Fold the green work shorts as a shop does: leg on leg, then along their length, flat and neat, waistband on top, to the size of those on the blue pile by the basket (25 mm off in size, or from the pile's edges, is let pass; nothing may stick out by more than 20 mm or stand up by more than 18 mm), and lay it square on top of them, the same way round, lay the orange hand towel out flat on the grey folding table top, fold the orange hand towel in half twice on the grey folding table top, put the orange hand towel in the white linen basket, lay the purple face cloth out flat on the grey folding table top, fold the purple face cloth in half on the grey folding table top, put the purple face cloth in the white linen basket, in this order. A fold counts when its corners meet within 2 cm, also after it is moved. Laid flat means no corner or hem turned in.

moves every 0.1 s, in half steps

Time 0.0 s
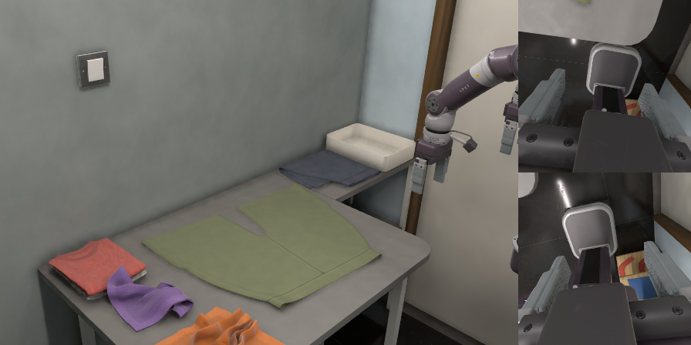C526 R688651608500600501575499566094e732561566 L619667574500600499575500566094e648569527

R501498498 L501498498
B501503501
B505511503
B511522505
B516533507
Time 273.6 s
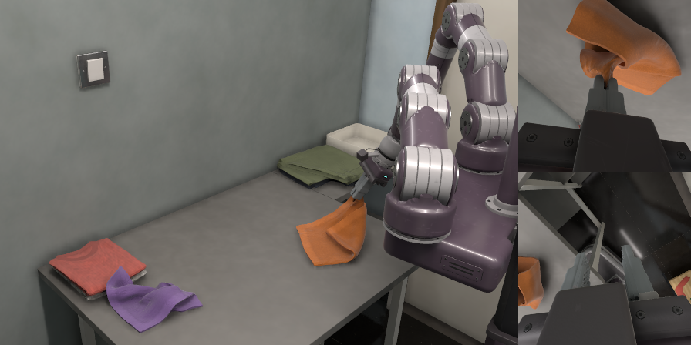C526 R632680656494600506596504529042e638565612 L578693606454589508524521405004e597592554

L476498500500498500500 B489495496
L470498501 B487495495
L467498501502498501500 B487494495
L466496500503498500500 B487494496
L470498501 B488495496
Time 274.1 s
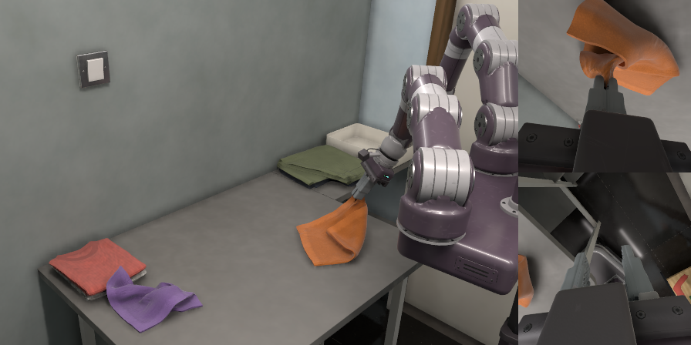C526 R642680653494600507596504527042e647565610 L579693606454589508524521405004e600592554

L475498502 B490495496
L479498500 B492496497
L487498500502498501500 B495498498
L493498499
L493498496500500500500 B500499500
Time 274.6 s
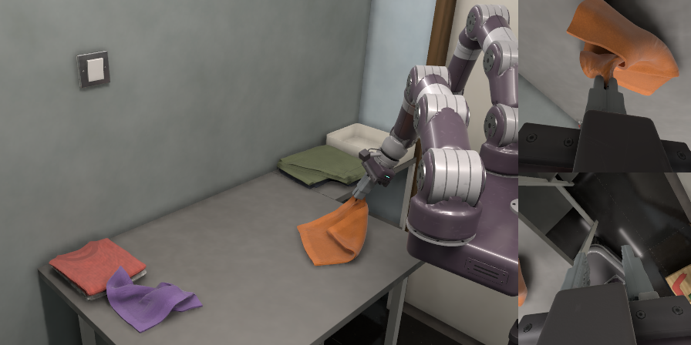C526 R647680652494600507596504526042e651565609 L579693606454588508524521405004e601592553

L491498495 B500497500
L492498493 B499496500
L495498490 B499494500
L492498485 B499492499
L486498485 B499491499
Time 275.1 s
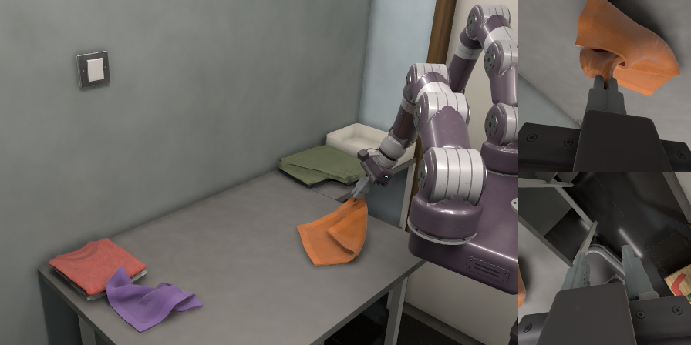C526 R649680654494600507596504526042e654565611 L579693606454589508524521405004e602591555

L482498484 B498490499
L480498480 B498488499
L480498477 B498487499
L479496479 B499486499
L477498478500498500500 B498485499
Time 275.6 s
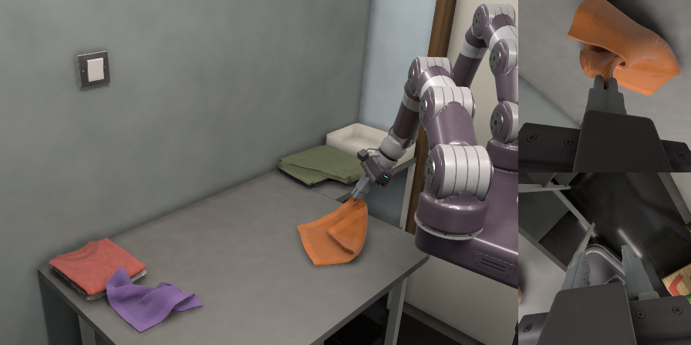C526 R654680658494600507597504526042e659565615 L579693606454589508523521405004e603588558

L474498475 B498484499
L473498474 B498484499
L474496475 B498484499
L473498474 B498484499
L474498475 B498484499
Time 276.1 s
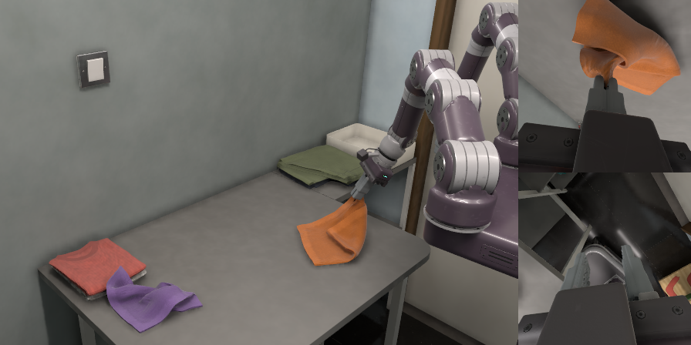C526 R661680664494600507597504525042e665565621 L578693606455589508524521405004e605584562

L474498475 B498484499
L476498476 B498484499
L478498476 B498485499
L480498477502498501500 B498486499
L480498480 B498487499
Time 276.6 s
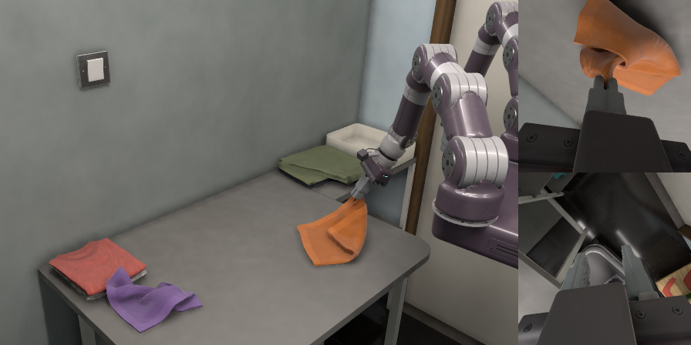C526 R668680670494600507597504525042e672565626 L579693606454589508524521405004e608582566

L480498480 B498488499
L483498483500500500500 B498490499
L486498485 B499491500
L488498487 B499493500
L491498489 B499494500
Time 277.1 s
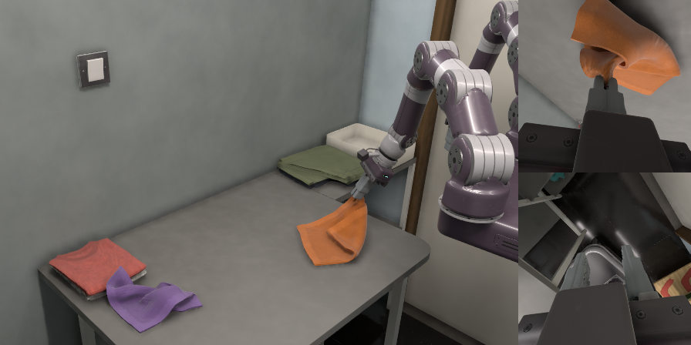C526 R672680673494600507597504525042e676565630 L579693606454589508524521405004e609581568

L494498492 B500496499
hold
L498498496
hold
hold
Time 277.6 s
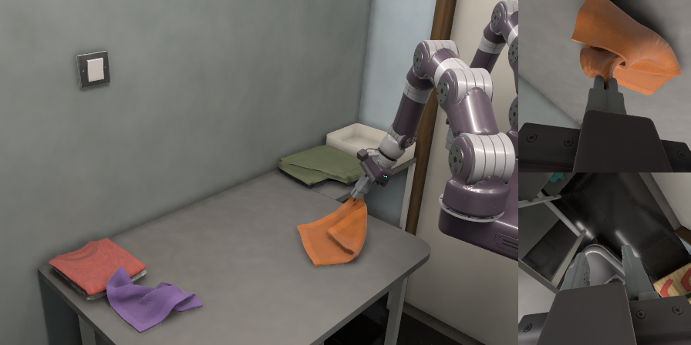C526 R673680674495600507597504525042e677565630 L578693606454589508524521405004e609580569

hold
hold
hold
L500498497
L500500497
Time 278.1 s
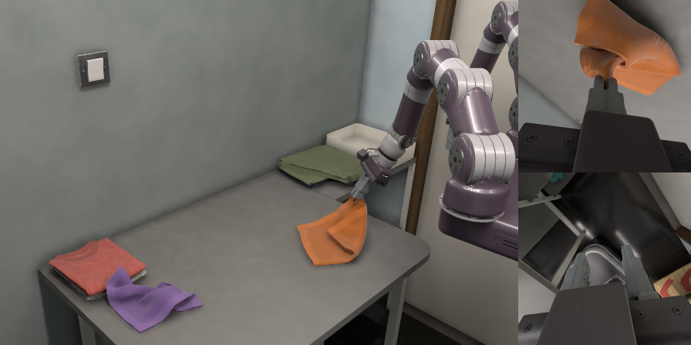C526 R673680674494600507597504525042e677565630 L579693606454589508524521405004e609580569

L504504498500500503500
L510510501500500506500
L513516503500502506500
L515520505499502507500
L515524505499502510500
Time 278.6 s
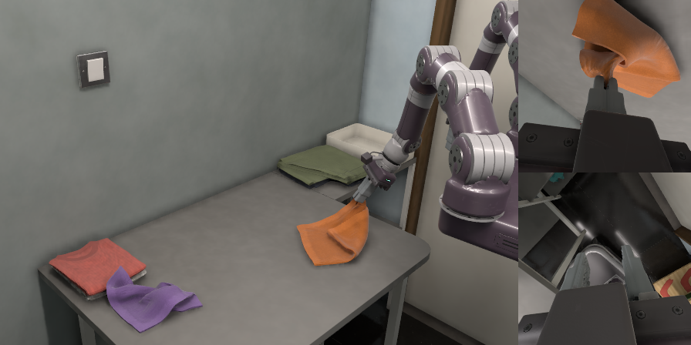C526 R673680674495600507597504525042e677565630 L581697607451587507522521405004e612585571

L516526506499502510500
L519526506498502509500
L519524506498502509500
L519524506498502509500
L517526504496504507500
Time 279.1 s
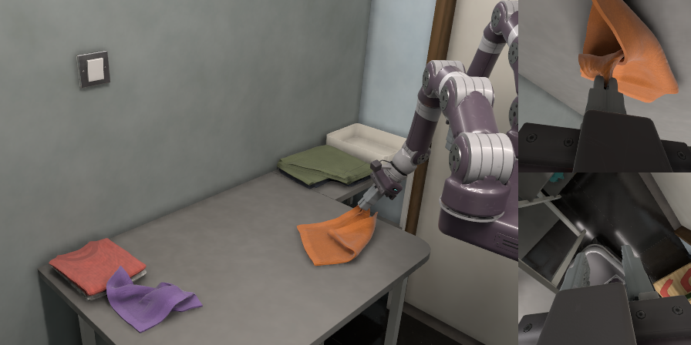C526 R673680674495600507597504525042e677565630 L585704609443582505520520404004e618595575

L517524504496504507500
L519524506498504506500
L519524506496504507500
L517524504496506507500
L517520504496506507500
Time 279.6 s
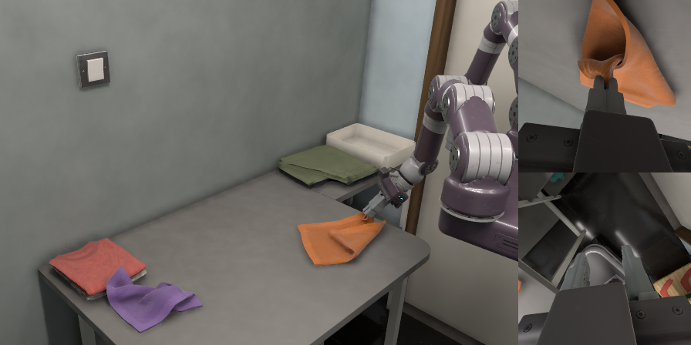C526 R673680674495600507597504525042e677565630 L590711611438578504515517403004e624604577

L515516505496504505500
L511512502497504503500
L506508500
hold
hold
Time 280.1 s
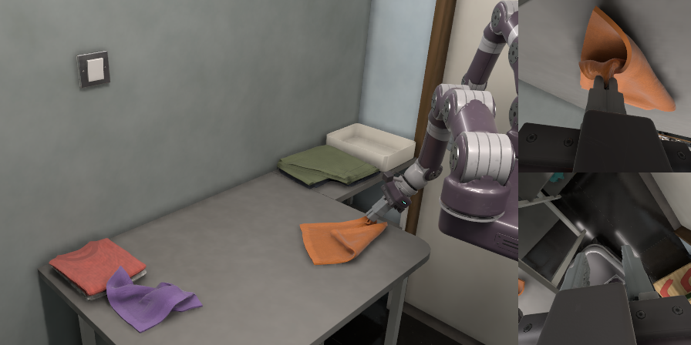C526 R673680674495600507597504525042e677565630 L593715612436577504512515402004e626609577

hold
L501492498
L501484498
L501476498
L498470499
L500466500
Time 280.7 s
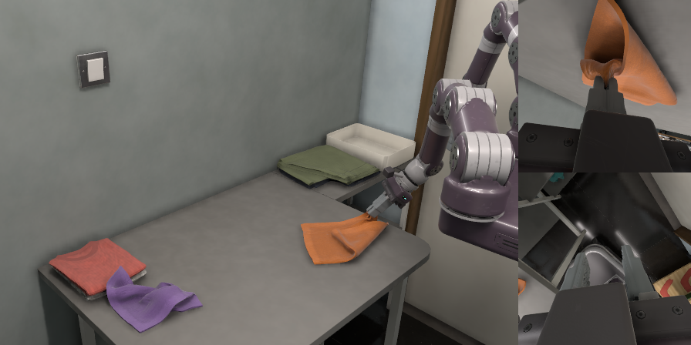C526 R673680674494600507597504525042e677565630 L593710613436577504512515402004e626605577

L500468500
L501474498
L500480497
L500490497
hold
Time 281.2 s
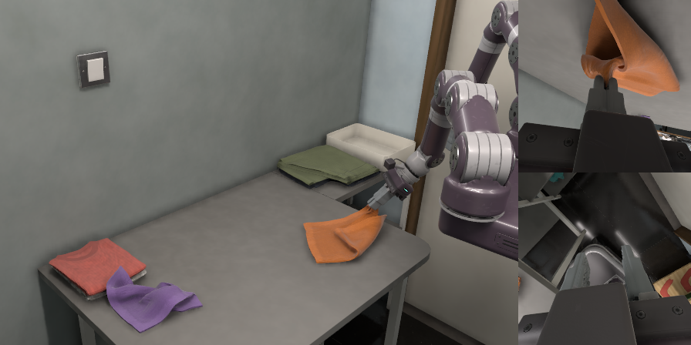C526 R673680674494600507597504525042e677565630 L593705613436577504512515402004e626600576

hold
hold
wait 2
Re500502503 Le499508492
Re499502504 Le499514483
Re499502504 L500496497e499514480
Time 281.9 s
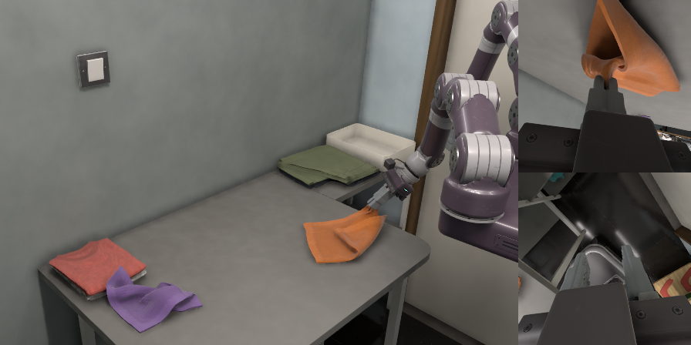C526 R673680674495600507597504525042e677565631 L593705613436577504512515402004e626601574

Re499500504 Le499514480
Re499500504 Le499518480
Re499502504 L501496496e499514480
L504488493501502498500e499494486
L508480488502502494500e498474487
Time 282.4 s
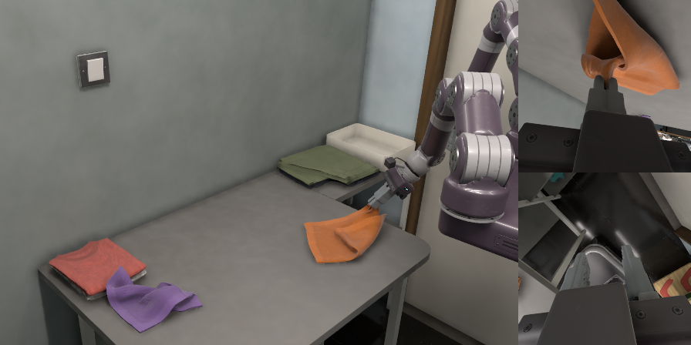C526 R673680674494600507597504525042e677564631 L593703612437577505512515402004e625603569

L512470484506502490500
L511464478509502487500
L511456472509502484500
L511454472507500482500
L511454469507500482500
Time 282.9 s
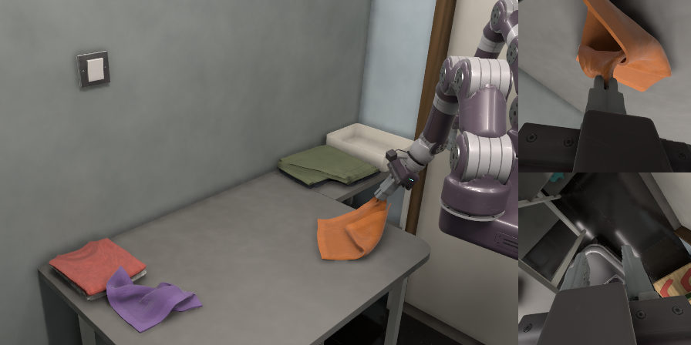C526 R673680674494600507597504525042e677564632 L596693607448585511513521403004e623588562

L508456470507500482500
L506458468507500482500
L503458466506500481500
L500458463506498481500
L496460459504498480500
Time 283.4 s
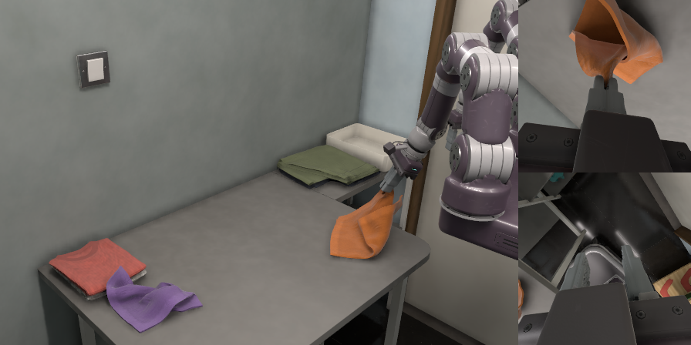C526 R673680674494600507597504525042e677564632 L597682598463591517518525405004e619573551

L493462457503498479500
Re501508490 L488462455504496477500e483470483
L485464456503494479500e470450464
L481466455503496481500
L477468459503496484500
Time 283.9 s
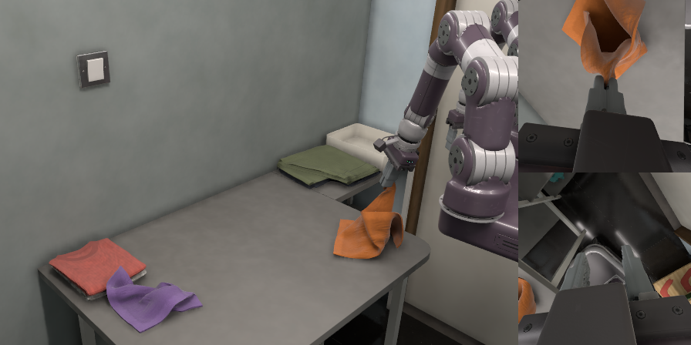C526 R673680674494600507597504525042e677565631 L594673587480596519525524406004e612559540

L476476461500496484500
L475478462502496486500
L472480462502496486500
L467480461502494489500
L463482460501494490500
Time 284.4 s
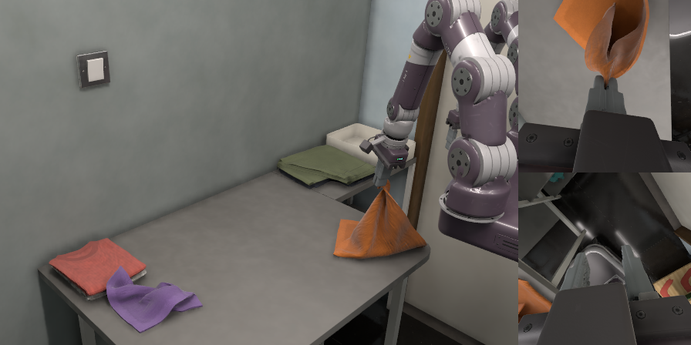C526 R673680674494600507597504525042e677565631 L587668577492598520532522408004e603549538

L463484460501496490500
L463486460501496490500
L465488461501496493500
L469492465500496494500
L475496473498498496500
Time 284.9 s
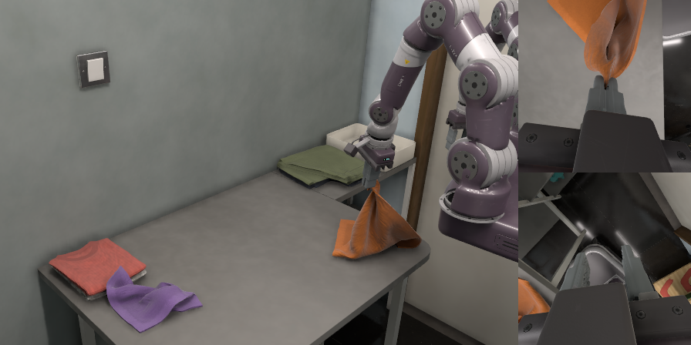C526 R673680674494600507597504525042e677565631 L578665568499598521536520409004e598547528

L482496482500498497500
L489496488
hold
L501500496
hold
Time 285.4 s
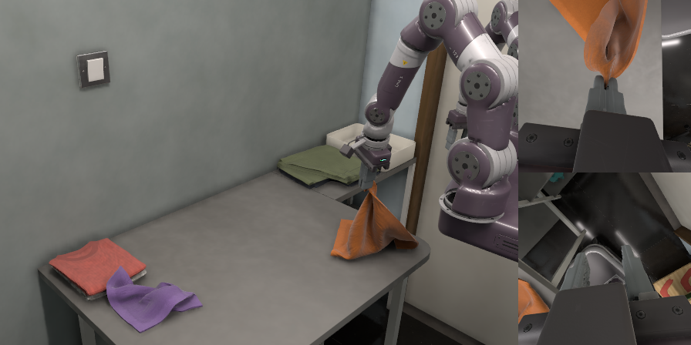C526 R673680674494600507597504525042e677565631 L576664567499598521537520409004e597547526

hold
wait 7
L498498496
L491500492501498498500
L482504487
L472506484501496498500
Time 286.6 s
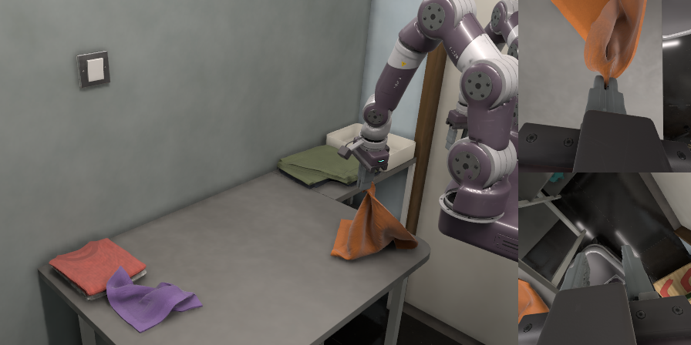C526 R673680674494600507597504525042e677565631 L574665566500598521538520410004e596548526

L462508480501494498500
L454510476503494497500
L450514475503496497500
L450516475503494497500
L450516475503494497500
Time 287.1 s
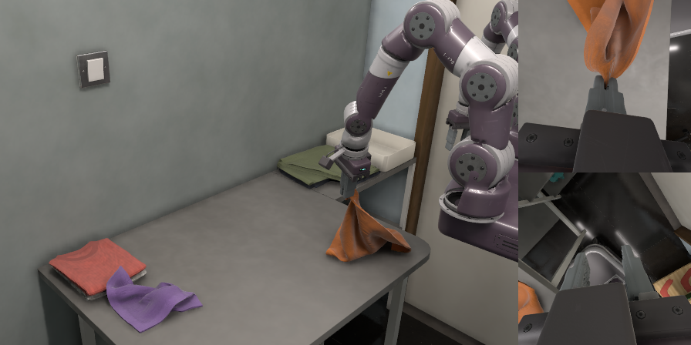C526 R673680674494600507597504525042e677565631 L562668560502597524542520412004e588552524

L450516475501494498500
L451518477501494498500
L451518477501494498500
L451518477501494498500
L453520478501494498500
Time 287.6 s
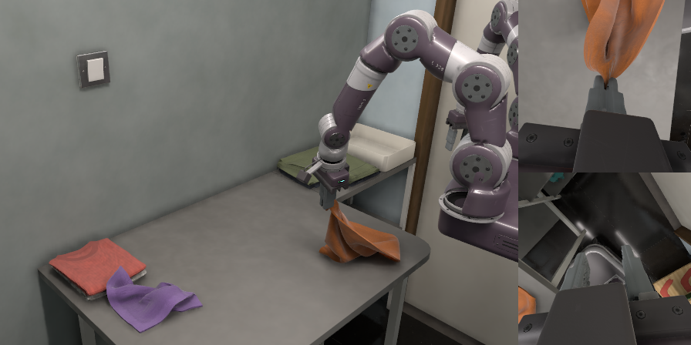C526 R673680674494600507597504525042e677565631 L549673555504597525547521414004e578558522

L455522479501494498500
L453524481501494498500
L453524481
L455526482500494500500
L453528484500494500500
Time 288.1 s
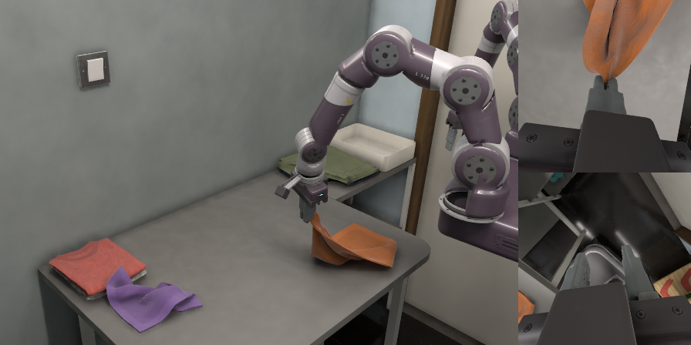C526 R673680674494600507597504525042e677565631 L536680550505596526551520416004e568566520

L453528484501494498500
L455528482503494500500
L456530483502494501500
L456530483500494500500
L456528481500494500500
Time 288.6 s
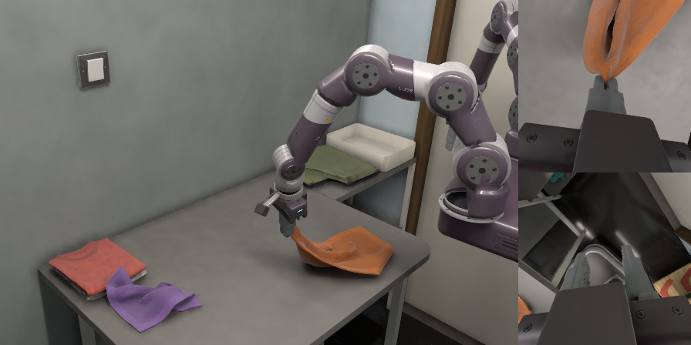C526 R673680674494600507597504525042e677565631 L524689546505596527555521419004e558576518

L455526479500494500500
L455526479499494502500
L456524478499494502500
L456524478499494502500
L456524478499494502500
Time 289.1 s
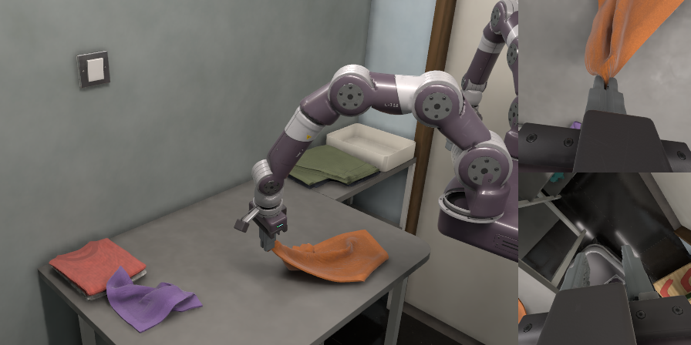C526 R673680674494600507597504525042e677565631 L512696540504596527558520421004e551585515

L456526478497496500500
L457524476496494502500
L460522479
L464520480497496503500
L473514482499496502500
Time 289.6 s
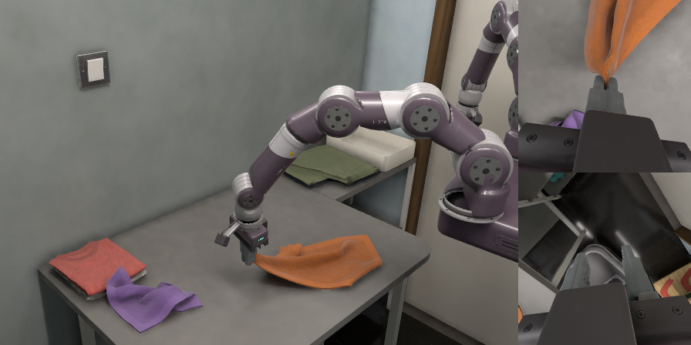C526 R673680674495600507597504525042e677565631 L501703535502597525561518423004e545595512

L482508487
L492504493499498502500
hold
L500498500
hold
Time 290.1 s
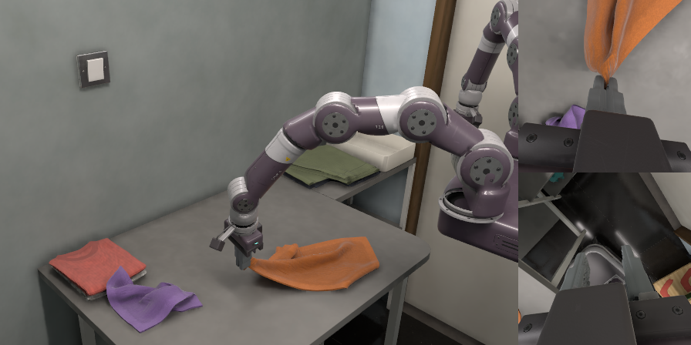C526 R673680674495600507597504525042e677565631 L498704533501597524562518423004e544598512

L501498498
hold
hold
L497518492497500500500
L490538487493500499500
L487546484492498501500
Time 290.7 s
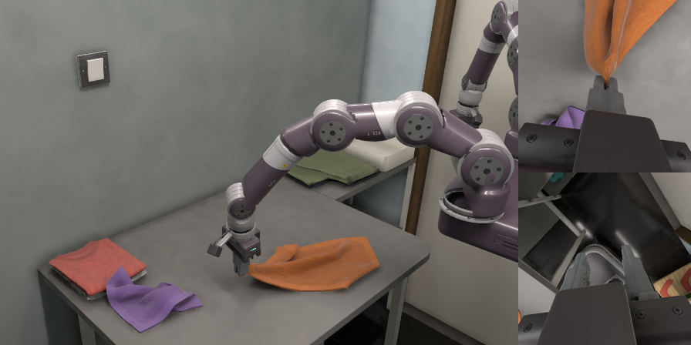C526 R673680674495600507597504525042e677565631 L496710532502598521561515423004e543602512

L489544482490498502500
L490544481490500502500
L490540484490500502500
L495524490
hold
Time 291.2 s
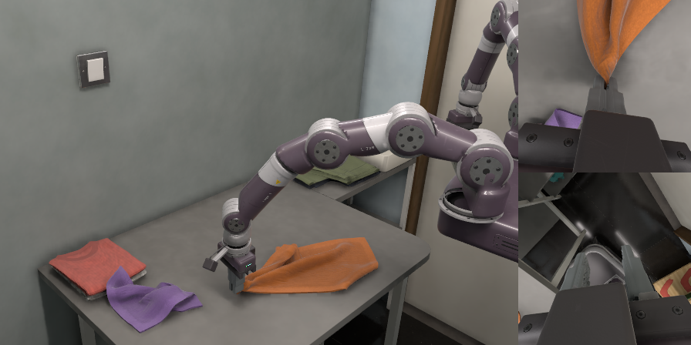C526 R673679674495600507597504525042e677565631 L494719528501599514561511422004e541612512

L501498498
hold
hold
L500498497500500500512
L498498496500500500527
L498496496
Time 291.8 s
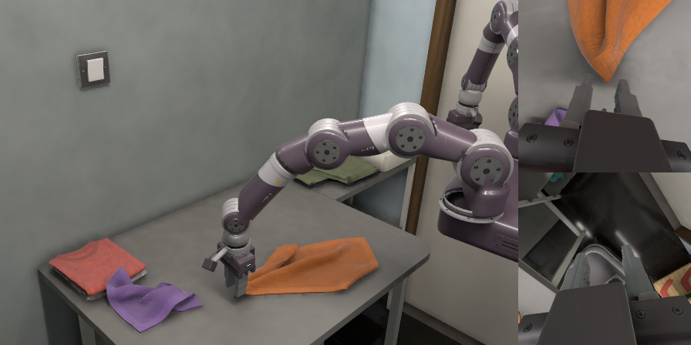C526 R673680674495600507597504525042e677565631 L494719528501599514561511422031e541612512

L498496496500500500515
L498496496
L500496497
hold
hold
L501498498
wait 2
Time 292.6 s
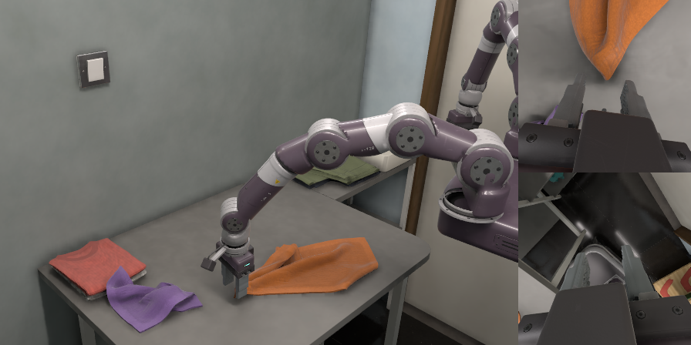C526 R673680674495600507597504525042e677565631 L493719527501599514561511422046e541612512

R492500491500494500500 L504488501497498500500
R479502482498488499500 L507474504
R467506474498482496500 L512460508496496499500
R459508468498476496503 L515452510494492500500
R458508463497474497500 L517452514494490500500
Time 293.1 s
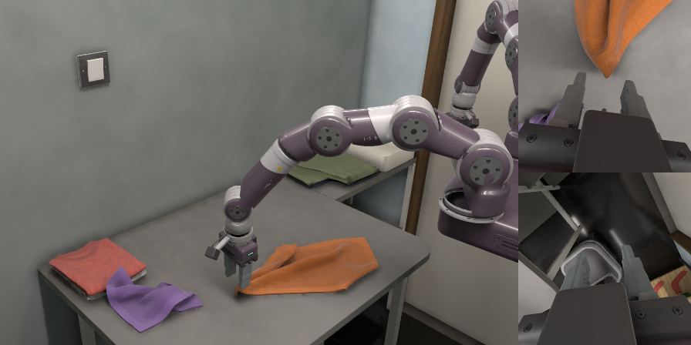C526 R666681669496600505593502537044e672564630 L495711529500599511564508424046e542604514

R456508462498472499500 L523458517494488498500
R459508465498472499500 L526466519495484496500
R464508469498474499500 L526472522497482497500
R467508471498476499500 L529476525497478497500
R470508471498476499500 L532476527497474497500
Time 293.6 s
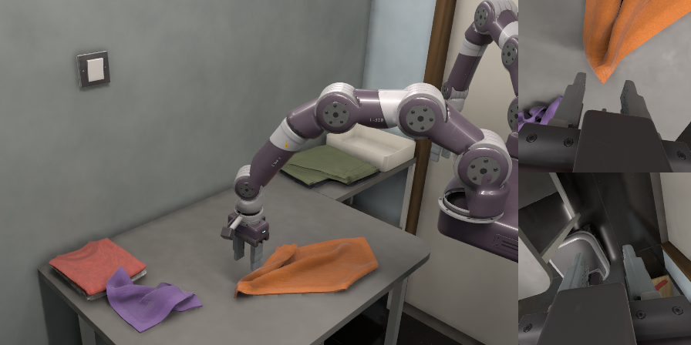C526 R655684660498600503581500558045e665564628 L501703535500600507576504435046e546594519

R471506472498476499500 L532478530497472497500
R473506474498478499500 L534480532497470497500
R474506475498478499500 L535482533497468497500
R474506475498478499500 L534482534498466499500
R476506476498478499500 L535482536498464499500
